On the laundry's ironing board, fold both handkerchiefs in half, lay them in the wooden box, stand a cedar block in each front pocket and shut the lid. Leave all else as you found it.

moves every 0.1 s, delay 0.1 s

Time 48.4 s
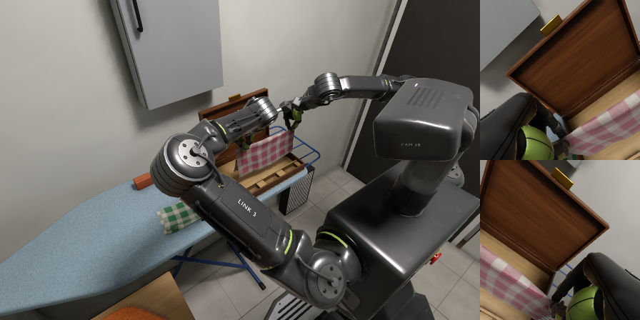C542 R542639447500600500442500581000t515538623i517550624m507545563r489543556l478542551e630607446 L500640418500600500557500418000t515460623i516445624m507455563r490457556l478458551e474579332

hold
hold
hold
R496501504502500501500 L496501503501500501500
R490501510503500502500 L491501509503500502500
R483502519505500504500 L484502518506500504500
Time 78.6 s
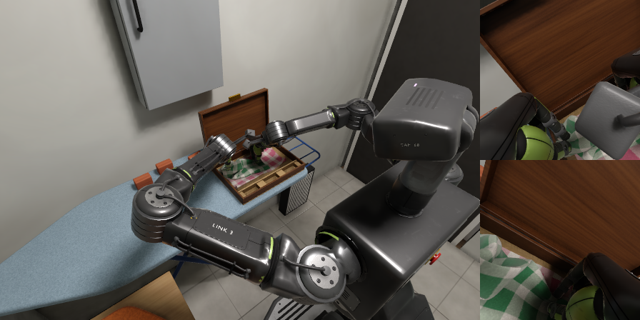C542 R512679449500600501455499589000t516538625i516558626m507544574r490540566l479539560e598626445 L486666425522597513550500413000t515461625i520448626m506455563r490457556l478458551e459605327

Rt499506500i500495500
Rt499506500i500494500
Rt500506499i501493499
Rt499506499i501491498
Rt500507497
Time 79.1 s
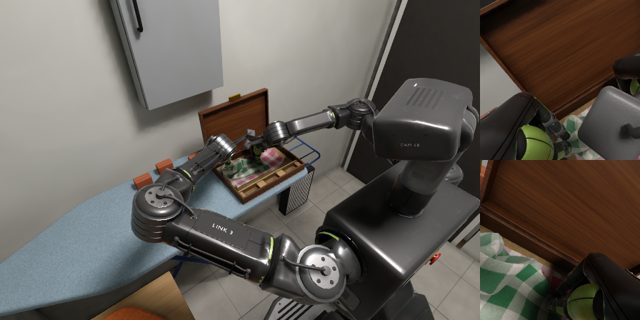C542 R513679449500600501455499589000t515541626i516556627m507544574r490540566l479539560e599626445 L486666425522597513550500413000t515461625i520448626m506455563r490457556l478458551e459605327

R501502499t501516495i503483494m500500498r500501498l500501498
Rt501523492i504477491m500500497r500500497l500500497
Ri504476491m500500497l501500497
Rt501523491m500500497r500500497l501500497
Rm500500497r500500497
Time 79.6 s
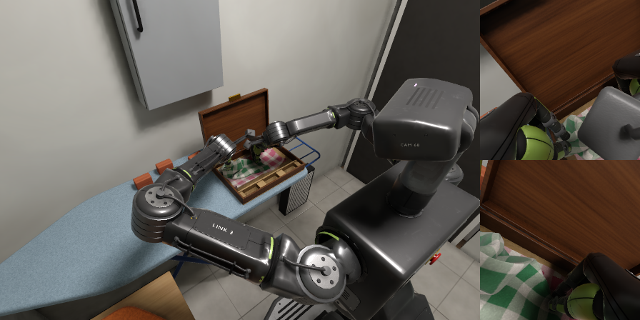C542 R513679448500600501455499589000t516541626i517555627m507544570r491540563l479539556e599626445 L486666425522597513550500413000t515461625i520448626m506455563r490457556l478458551e459605327

Rm500500497l500500498
Rm500500497r500500497l500500498
Rm500500497l500500498
Rm500500497r499500497l500501498
Rm500500497r499501498l500501498
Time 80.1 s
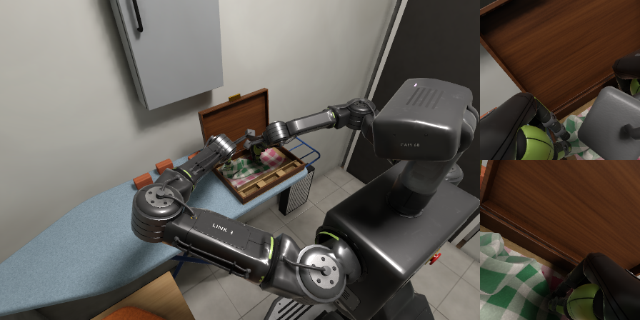C542 R513679449500600501455499589000t516541626i517555627m507544565r490540559l479540553e599626445 L486666425522597513550500413000t515461625i520448626m506455563r490457556l478458551e459605327

R501500499 L501499499
R503497499500499500500m500501498r500501499l500501499 L502497499499500501500
R506491500500497500500r500501499 L503492500499499502500
R510484503500496500500l500501499 L504487500499499503500
R514480505500495501500r500501499 L506484500498500503500
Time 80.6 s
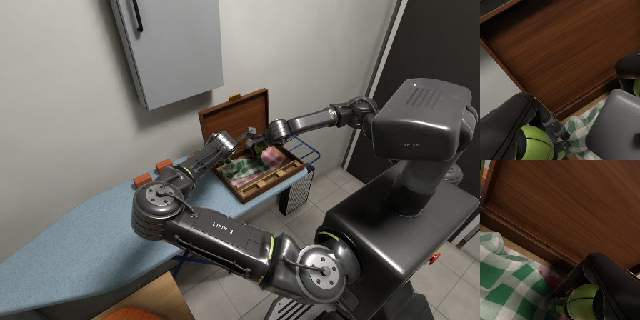C542 R515675449500600501451500587000t516541626i517555627m507545563r490541557l478541551e602624446 L486663425519597512551500414000t515461625i520448626m506455563r490457556l478458551e460603327

R518479505500494501500r500501499 L506482500497500504500
R517482506500494500500r500502499 L505484500497500504500e507484505
R513488505500496499500 L504488500498500503500
R508493503500497500500 L503494500
L501498500
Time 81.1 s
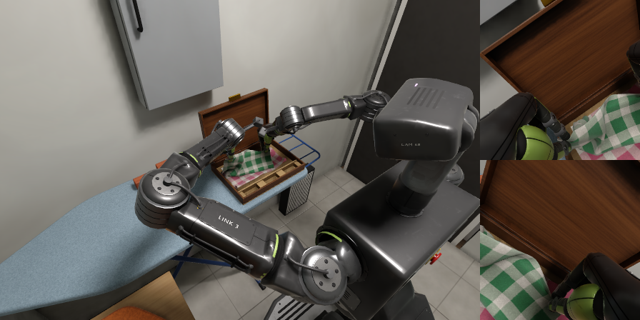C542 R522667451500600501444499583000t516541626i517555627m507545563r490543556l478542551e611620448 L489656425514599508550500414000t515461625i520448626m506455563r490457556l478458551e463597329

hold
hold
hold
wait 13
R503496500 L502497499500500501500
R507491501500499500500 L503493499499500502500
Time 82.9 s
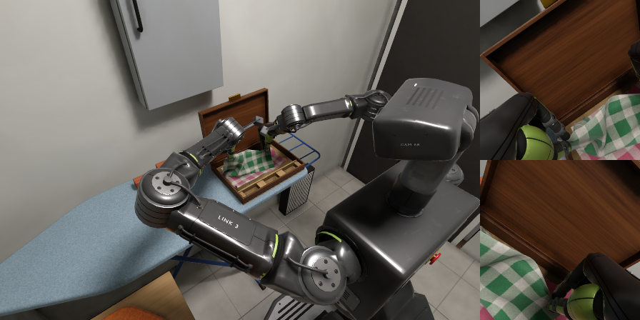C542 R522666452500600501444499583000t515541626i517554627m507545563r490543556l478542551e612619448 L488655425514599508550500414000t515461625i520448626m506455563r490457556l478458551e463597329

R511484504499498500500 L505487499498499503500
R515478505499497499500 L506482500498499503500
R517473505500497499500 L507480500498499504500
R516472505500497500500 L506480499497499504500
R514471504500497500500 L507482499497499504500
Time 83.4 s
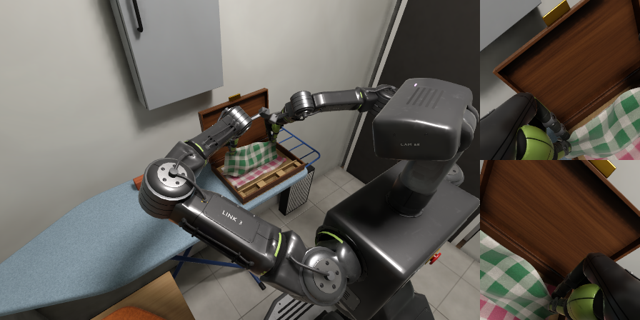C542 R529654454500600500440500580000t515541626i517554626m507545563r490543556l478542551e620614448 L491646425507600504552500415000t515461625i520448626m506455563r490457556l478458551e466591332

R512469502500497500500 L507484499498500504500
R511469500 L506485499498500504500e510486505
R509472499500499500500 L506487499498499503500
R507479500 L505491499498499503500
R505487500500499499500 L503494500
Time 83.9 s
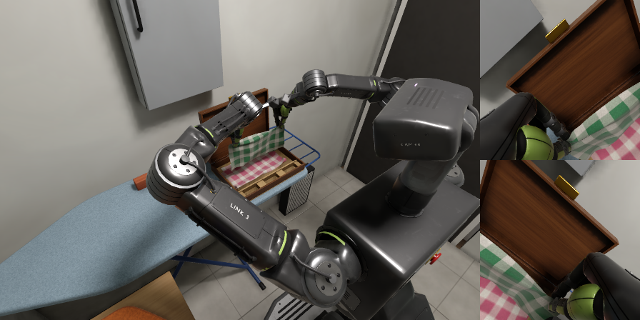C542 R534638454500600500437500578000t515541626i517554626m507545563r490543556l478542551e624608447 L493638424500600501553500415000t515461625i520448626m506455563r490457556l478458551e471585334

R502494499
hold
hold
hold
hold
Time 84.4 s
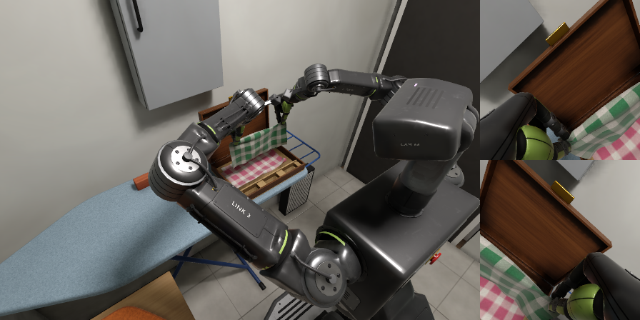C542 R535637454501600500436501577000t515541626i517554626m507545563r490543556l478542551e624607447 L494638425500600500553500415000t515461625i520448626m506455563r490457556l478458551e471585334

hold
hold
hold
hold
hold
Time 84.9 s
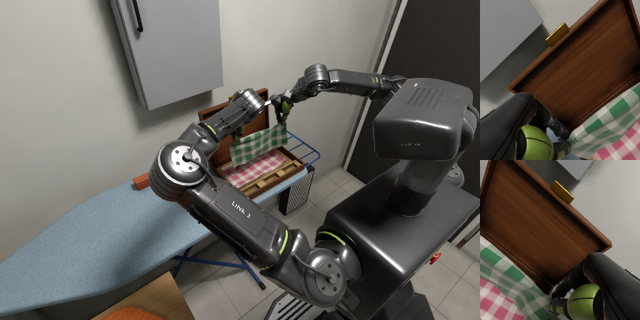C542 R535637454501600500436501577000t515541626i517554627m507545563r490543556l478542551e624607447 L494638425500600500553500415000t515461625i520448626m506455563r490457556l478458551e471585334

hold
hold
hold
hold
hold
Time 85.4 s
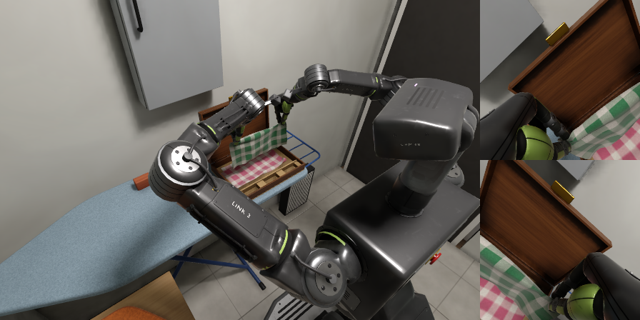C542 R535637454501600500436501577000t515541626i517554627m507545563r490543556l478542551e624607447 L494638425500600500553500415000t515461625i520448626m506455563r490457556l478458551e471585334

hold
hold
hold
hold
hold
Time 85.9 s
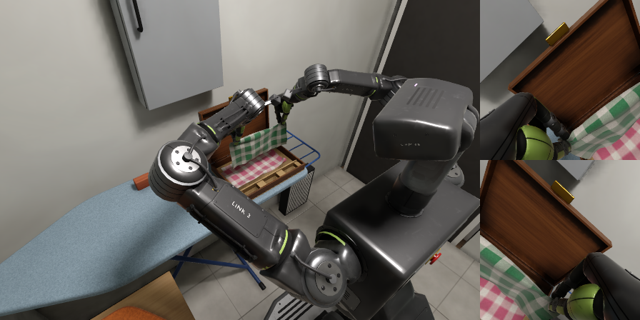C542 R535637454501600500436501577000t515541626i517554627m507545563r490543556l478542551e624607447 L494638425500600500553500415000t515461625i520448626m506455563r490457556l478458551e471585334

hold
hold
hold
hold
hold
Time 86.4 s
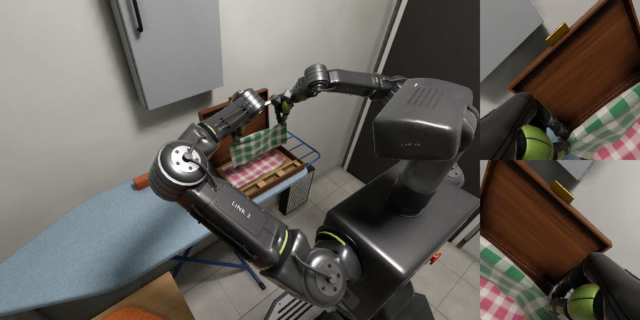C542 R535637454501600500436501577000t515541626i517554627m507545563r490543556l478542551e624607447 L494638425500600500553500415000t515461625i520448626m506455563r490457556l478458551e471585334

hold
hold
hold
hold
hold
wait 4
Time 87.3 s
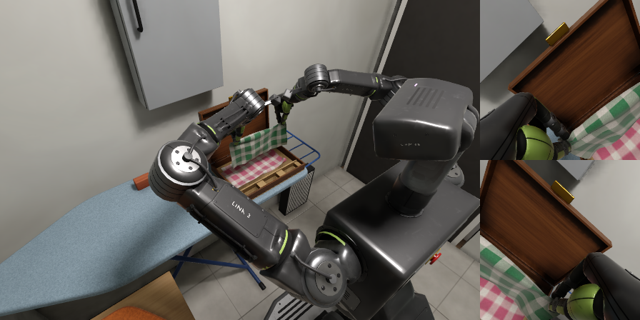C542 R535637454501600500436501577000t515541626i517554627m507545563r490543556l478542551e624607447 L494638425500600500553500415000t515461625i520448626m506455563r490457556l478458551e471585334

hold
hold
hold
hold
hold
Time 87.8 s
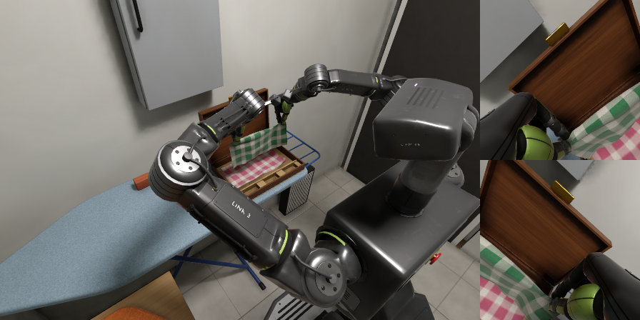C542 R535637454501600500436501577000t515541626i517554627m507545563r490543556l478542551e624607447 L494638425500600500553500415000t515461625i520448626m506455563r490457556l478458551e471585334

hold
hold
hold
hold
hold
hold
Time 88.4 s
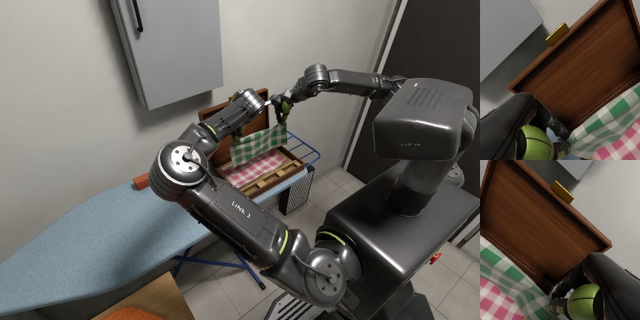C542 R535637454501600500436501577000t515541626i517554627m507545563r490543556l478542551e624607447 L494638425500600500553500415000t515461625i520448626m506455563r490457556l478458551e471585334

hold
hold
hold
hold
hold
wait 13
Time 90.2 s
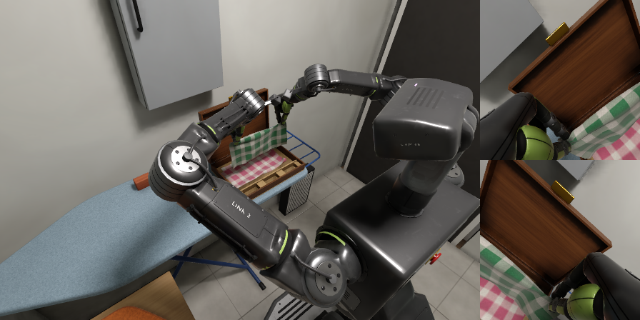C542 R535637454501600500436501577000t515541626i517554627m507545563r490543556l478542551e624607447 L494638425500600500553500415000t515461625i520448626m506455563r490457556l478458551e471585334

hold
hold
hold
hold
hold
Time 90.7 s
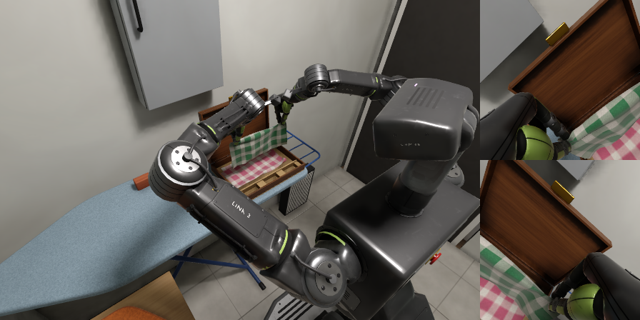C542 R535637454501600500436501577000t515541626i517554627m507545563r490543556l478542551e624607447 L494638425500600500553500415000t515461625i520448626m506455563r490457556l478458551e471585334

R497501504502500502500 L497501503502500502500
R492502511504500504500 L493502509504500504500
R486505519508500507500 L487504516508500506500
R481506525511500510500 L482506522511500507500
R480508526511500510500 L480508524512499508500e499507507
